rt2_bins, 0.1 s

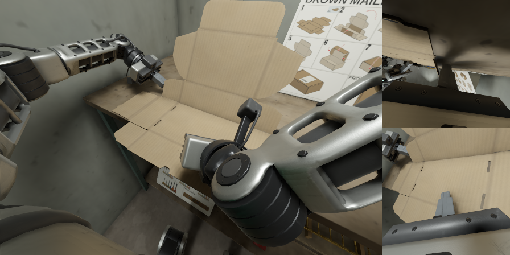R 324 74 18, 68 40 -61, 29 -92 -27, 0. L 515 256 26, -9 -85 -53, 99 -12 4, 0. Base. Head 20 45. Camera 116 27 278, 67 24 -70, 34 -94 0

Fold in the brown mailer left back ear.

0 128 128 128 128 128 128 254 119 128 133 129 126 130 255 128 128 128 128 128
